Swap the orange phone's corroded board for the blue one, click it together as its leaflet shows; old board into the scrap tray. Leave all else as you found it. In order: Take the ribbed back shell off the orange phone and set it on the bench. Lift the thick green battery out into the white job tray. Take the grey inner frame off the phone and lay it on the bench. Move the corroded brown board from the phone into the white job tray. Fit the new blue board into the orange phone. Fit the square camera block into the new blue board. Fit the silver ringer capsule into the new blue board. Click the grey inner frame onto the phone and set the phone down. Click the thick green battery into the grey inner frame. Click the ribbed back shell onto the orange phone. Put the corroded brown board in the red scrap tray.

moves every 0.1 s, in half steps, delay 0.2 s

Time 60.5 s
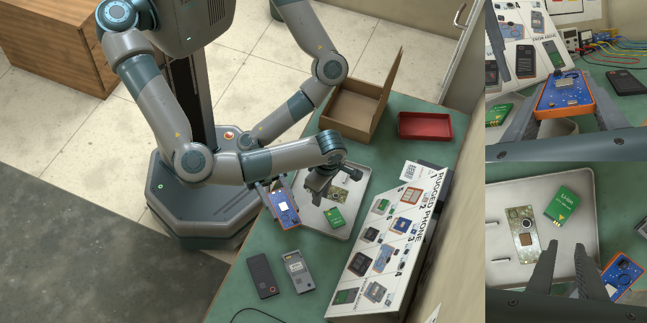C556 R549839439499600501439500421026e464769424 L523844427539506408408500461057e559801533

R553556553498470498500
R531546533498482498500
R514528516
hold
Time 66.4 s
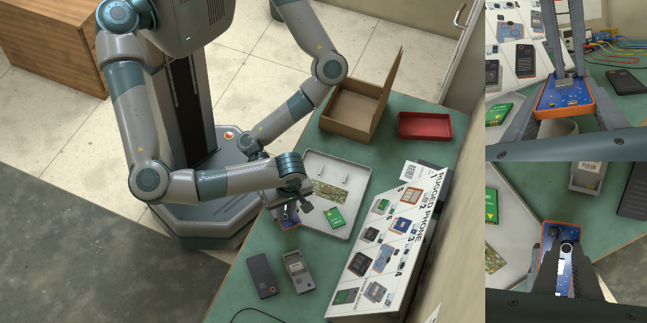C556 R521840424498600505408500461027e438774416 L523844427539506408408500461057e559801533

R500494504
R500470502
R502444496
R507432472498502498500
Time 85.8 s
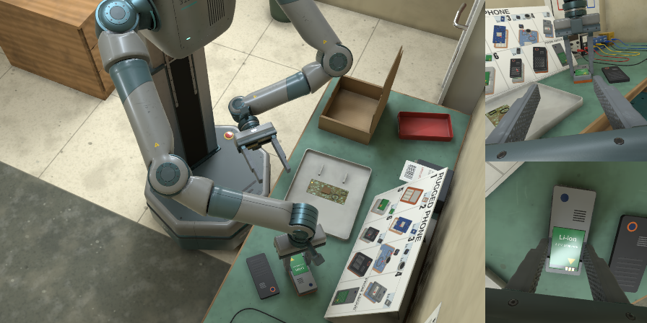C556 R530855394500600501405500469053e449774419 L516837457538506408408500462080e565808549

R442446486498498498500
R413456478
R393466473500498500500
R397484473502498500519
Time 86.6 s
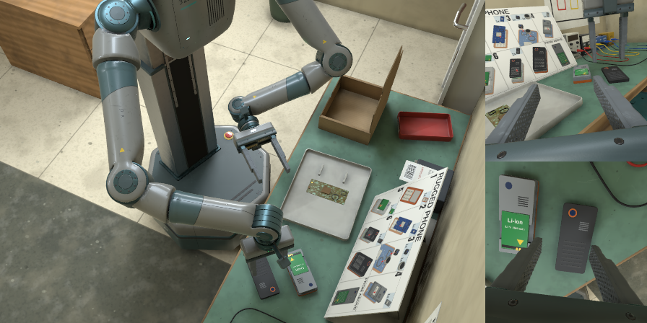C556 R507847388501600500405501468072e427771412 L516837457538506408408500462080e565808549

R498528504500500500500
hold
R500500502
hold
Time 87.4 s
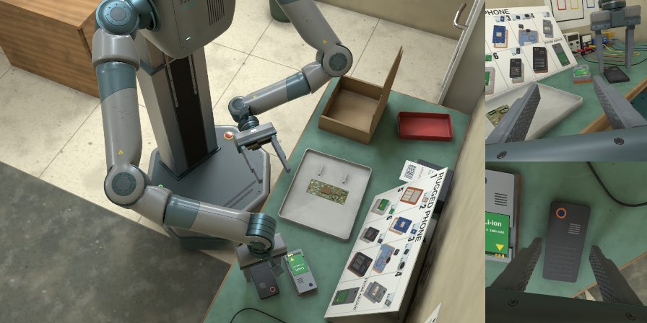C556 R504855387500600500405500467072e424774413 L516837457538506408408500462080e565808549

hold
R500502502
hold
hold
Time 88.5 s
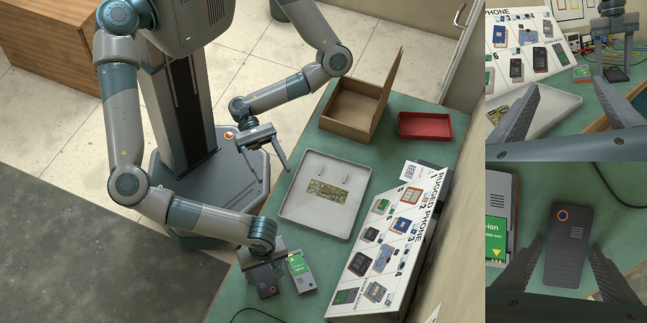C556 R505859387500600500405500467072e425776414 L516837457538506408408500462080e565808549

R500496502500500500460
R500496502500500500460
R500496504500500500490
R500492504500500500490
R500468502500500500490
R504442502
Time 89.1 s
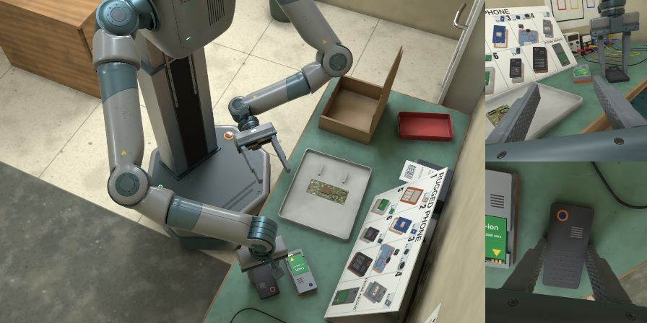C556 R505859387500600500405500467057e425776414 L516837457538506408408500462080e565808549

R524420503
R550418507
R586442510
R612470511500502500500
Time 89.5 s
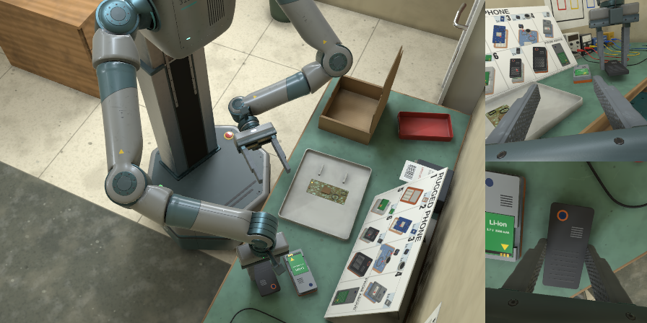C556 R506851387500600500405500467057e425772413 L516837457538506408408500462080e565808549

R618500511
R606518509
R568530506
R534536505
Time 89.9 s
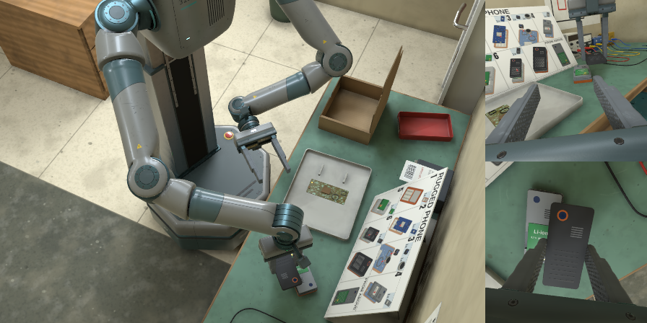C556 R522845388500600501405500468057e442769415 L516837457538506408408500462080e565808549

R508526502
hold
hold
R498498502
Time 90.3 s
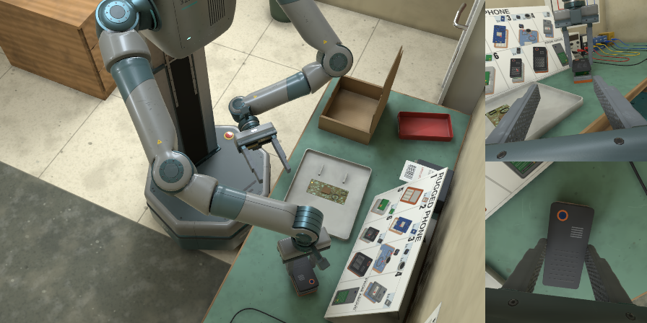C556 R532850389500600500405500468057e452770419 L516837457538506408408500462080e565808549

hold
R498498502
R498504504
R498512504498502502500
R498512504
R500510502
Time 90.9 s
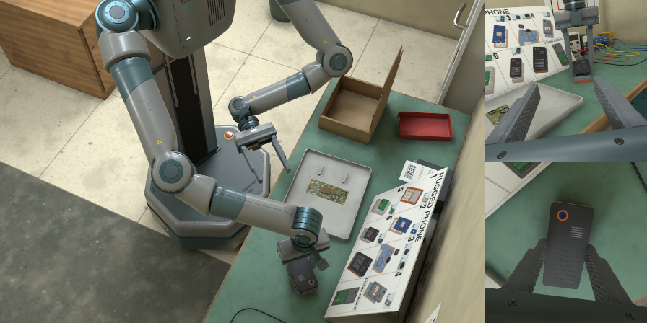C556 R531851389500600500405500468057e452771419 L516837457538506408408500462080e565808549

R500510502
R500516502
hold
hold
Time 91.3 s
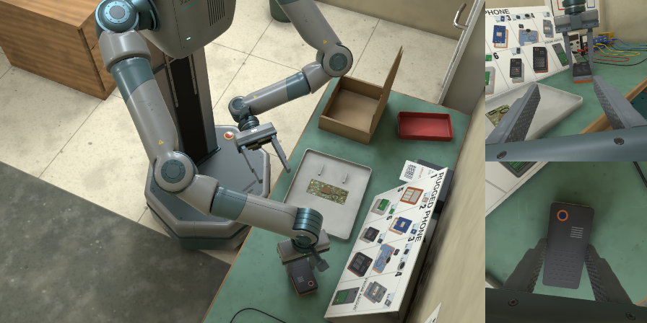C556 R531853389499600500405499469057e453772420 L516837457538506408408500462080e565808549

hold
R498512504
R498522504
R498530502
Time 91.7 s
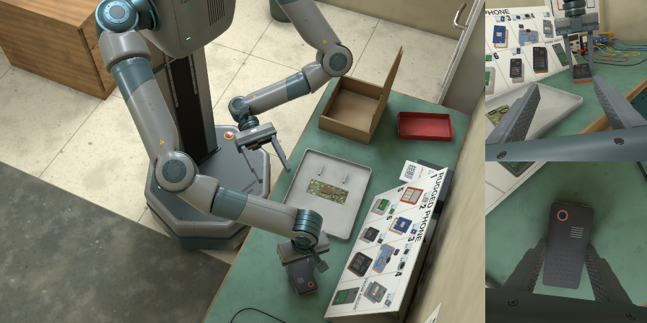C556 R531855389500600500405500469057e453772420 L516837457538506408408500462080e565808549

R498538502500500500500
hold
R498534502
R498520502
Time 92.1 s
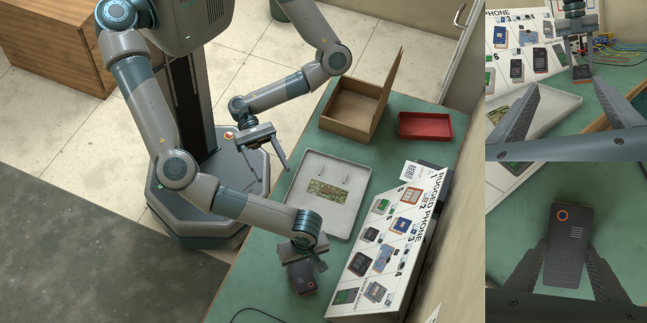C556 R531855389500600500405500469057e454772421 L515837458538505408408500462080e565807549

R498506502
R498502502
hold
hold
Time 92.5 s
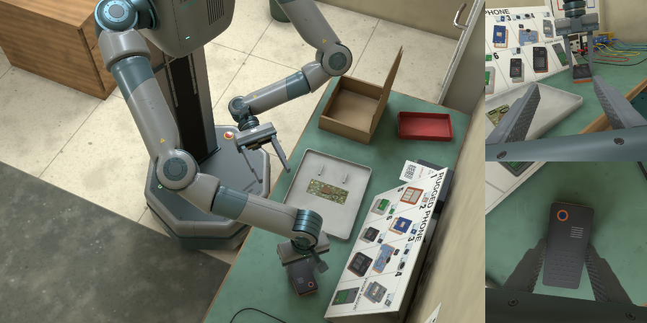C556 R531855389500600500405500469057e454772421 L516837457538506408408500462080e565808549

hold
hold
R492478504500498500500e494500498
R482458504500494500500
R450452503500482500500
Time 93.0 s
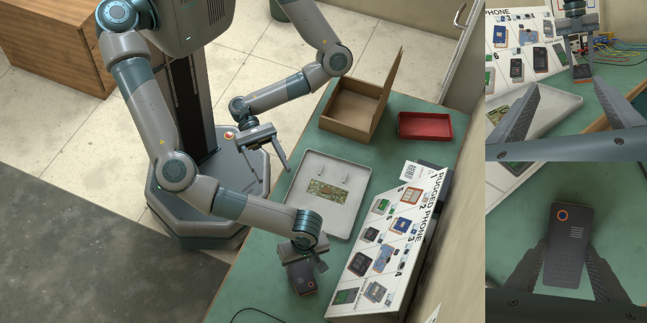C556 R531855389500600500405500469057e453772420 L516837457538506408408500462080e565808549

R422466504500474500500
R418500506500472500500
R438528504502480500500
R468540503502488500500
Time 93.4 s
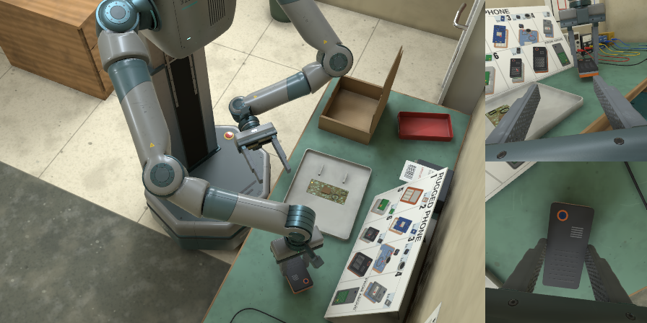C556 R525849389500600499408500461057e444771416 L516837457538506408408500462080e565807549

R488536502
R498520504
hold
hold
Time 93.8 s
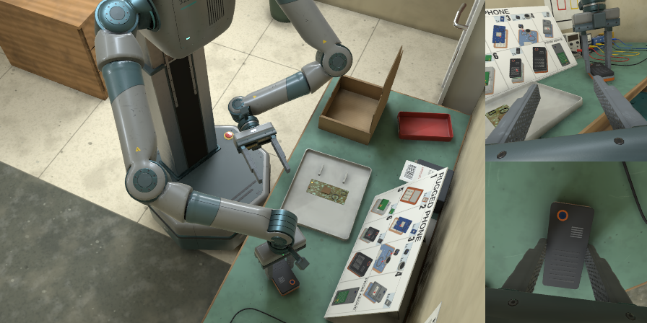C556 R517855389500600500412500453057e436774415 L516837457538506408408500462080e565807549

hold
R500506504500500500511 L512504500508496508460
R500502504 L524506499516492516460
R498478504 L536510497525486523463
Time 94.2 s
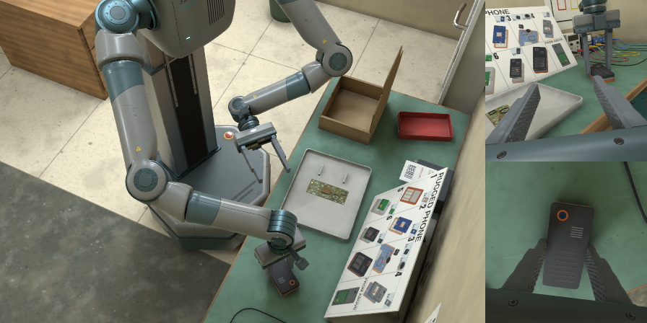C556 R517855389500600500412500453057e437774415 L516837457538506408408500462080e565807549

R498442504 L542510497527484527500e522484501
R492412510 L542512499529484529500e522480499
R485400520 L542512499529484531500e522478499
R475388527 L542512499531482531500e520480499
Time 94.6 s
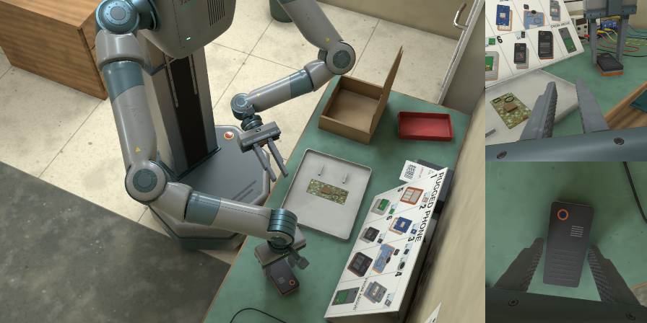C556 R517852389500600500412500453068e436773415 L521839456543521412411495455028e567806550

R469386535500500500540 L542512499531482531500e520478497
R469396533500500500540 L540512501531482529500e520478495
R475414529502500502540 L538512501529484529500e520476495
R485446520502500502527 L538512501529484529500
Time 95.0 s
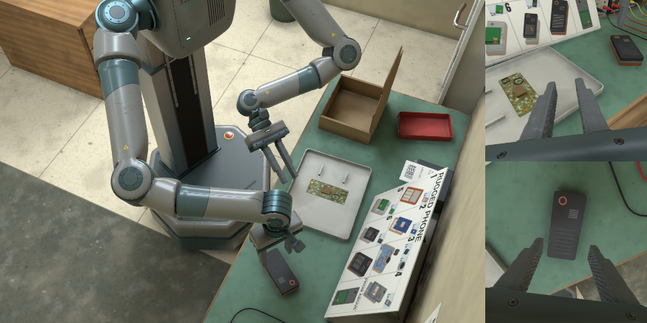C556 R513835393501600499412500453070e429766411 L528841456545544423418488445028e571803550

L540510501529482531500
L540510503531482531500
L538510503531482531500
L536510503531484529500e516472488
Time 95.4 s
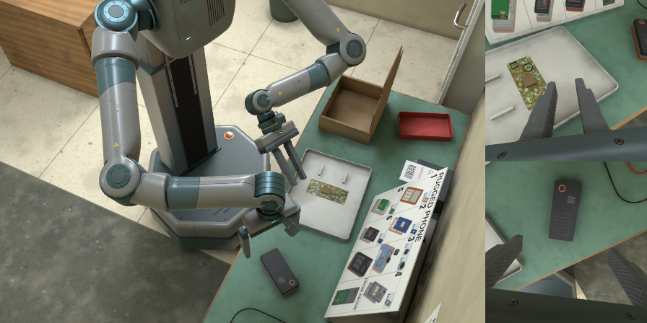C556 R510824397500600500412500453128e426761409 L535843455543564437426485435028e574799549

L536508503529484529500e516472486
L536506503529484529500e514472484
L536508505529482531500e510476484
L534506503529482531500
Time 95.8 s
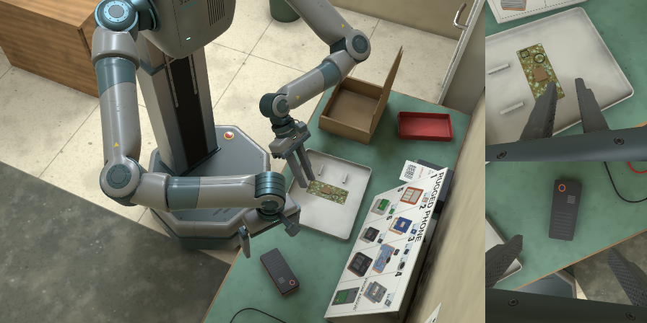C556 R510824397500600500412500453128e426761409 L541845455535582454436486425028e576795547

L534506503529482531500
L532504503531484531500
L534504505531484531500
L534502503529484529500
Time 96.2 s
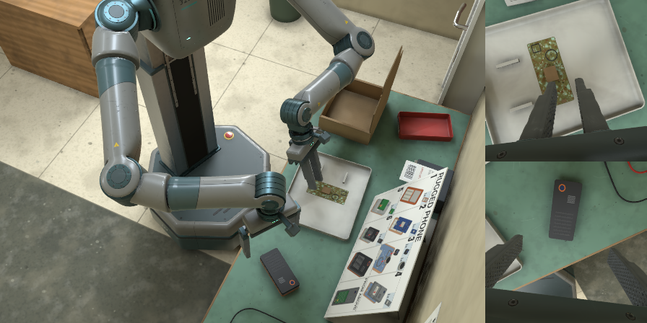C556 R510824397500600500412500453128e426761409 L548847456523593473447489416028e578791545

L532504503527484529500
L524516503523486523500
L516526504518490516500
L508524504
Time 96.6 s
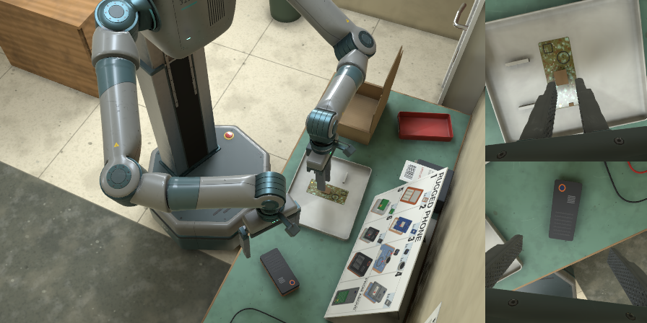C556 R510824397500600500412500453128e426761409 L553848456507599492456496410028e577788541

hold
R498496504
hold
hold
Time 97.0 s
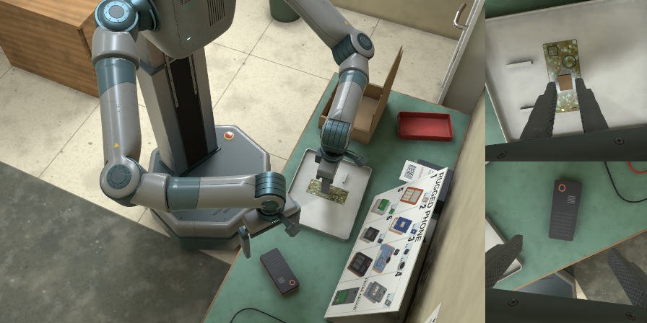C556 R510824397500600500412500453128e426761409 L556852456500600500461500408028e576788538

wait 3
L500498504
hold
hold
Le510482494
Le522460491
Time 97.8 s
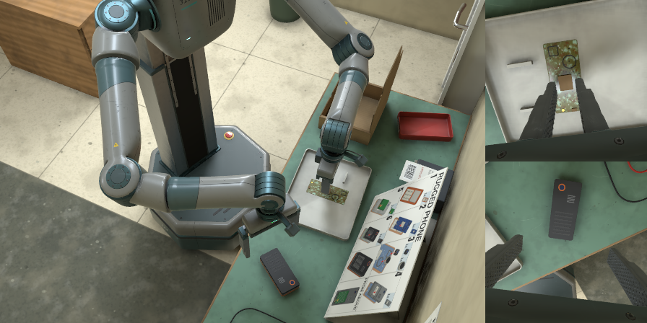C556 R510824397500600500412500453128e425761409 L556852456500600500460500408028e576788539

Le532438487
Le534426485
Le531422481
Le527422479
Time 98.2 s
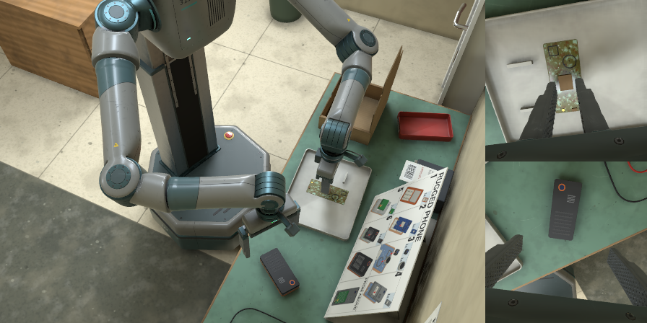C556 R510824397500600500412500453128e426761409 L555852456501600500460500408028e579783538

Le521422477
Le517420474
Le511420472
Le505420470
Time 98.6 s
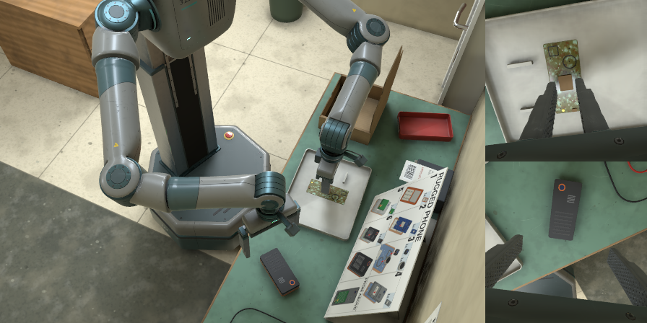C556 R510824397500600500412500453128e425761409 L556852456501600500460500408028e584769535

Le499424468
Le495424468
Le489424464
Le485424464
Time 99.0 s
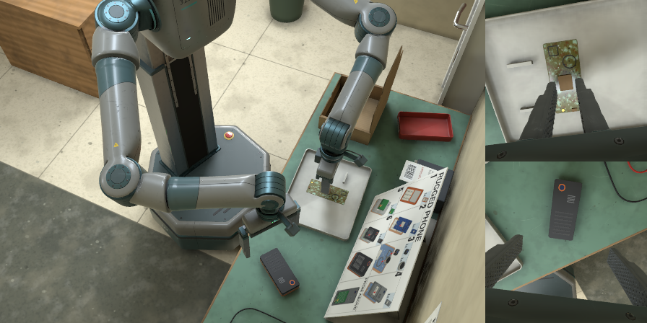C556 R510824397500600500412500453128e425761409 L555852456501600500460500408028e586755530

Le479426461
Le473430459
Le471440461
hold
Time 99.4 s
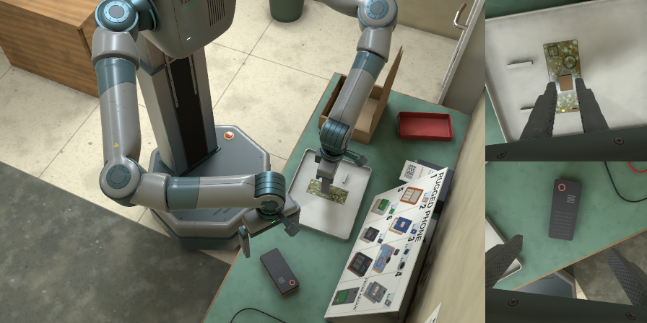C556 R510824397500600500412500453128e425761409 L556852456501600500461500408028e584742524

hold
hold
hold
L500514504
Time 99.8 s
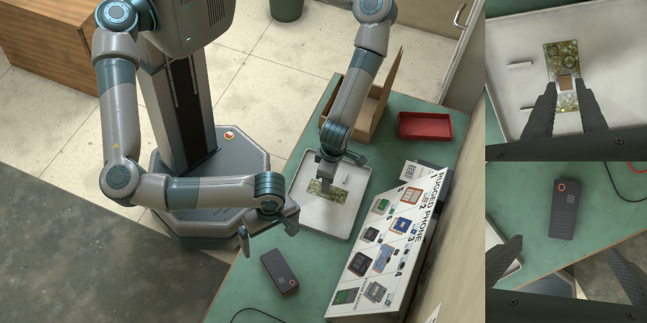C556 R510824397500600500412500453128e425761409 L555852456501600500461500408028e581733520

L500528506500500502500e504546506
L500538506e504554508
L500536506
L500524504
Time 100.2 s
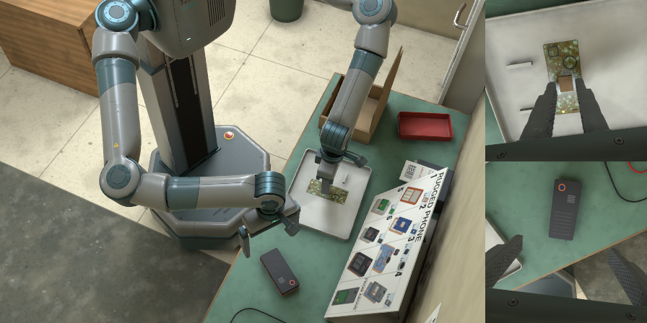C556 R510824397500600500412500453128e425761409 L555854456500600500461500408028e581735520

hold
hold
hold
hold
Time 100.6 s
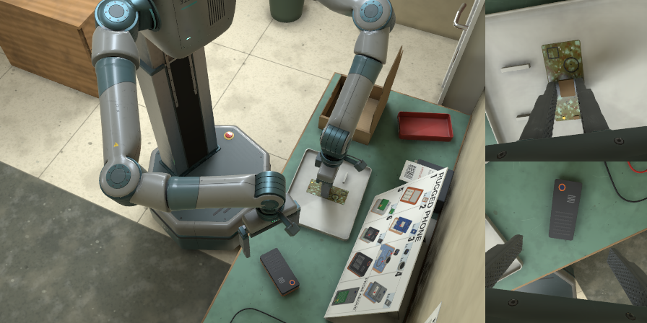C556 R510823397500600500412500453128e425761409 L556858456500600500461500408028e581740521

L498504504500502500489
hold
hold
hold
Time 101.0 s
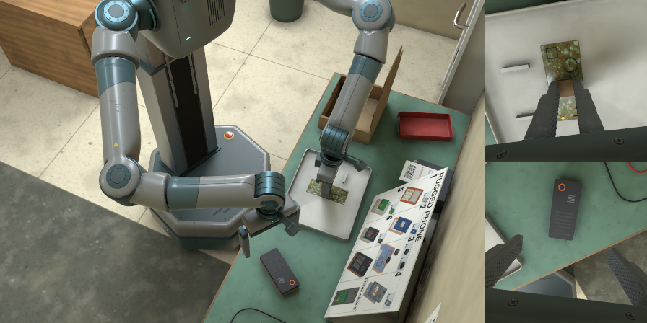C556 R510824397500600500412500453128e426761409 L556858456500600500460500408021e581740521

L500490504500500500495
L500464504
L508434504
L520412505500498500500
Re506500500 L542404507500496500500e525442529
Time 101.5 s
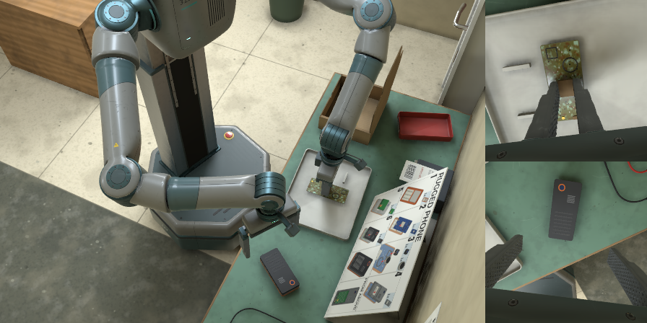C556 R510824397500600500412500453128e425761409 L556855456500600500460500408021e581739521

L566404510e529446537
L584404510500494502500e531446543
L592404510500494502500
L594402510500492500500
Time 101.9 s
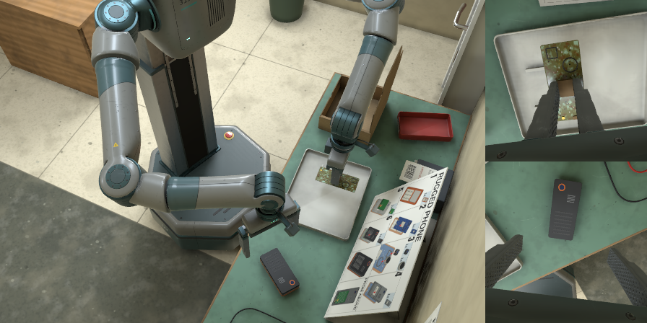C556 R510824397500600500412500453128e425761409 L563840457500600500462500408021e586729526

L592402512500492500500
L596404515500492498500
L598410519500492500500
R500498502 L605424527502492500500e517474538
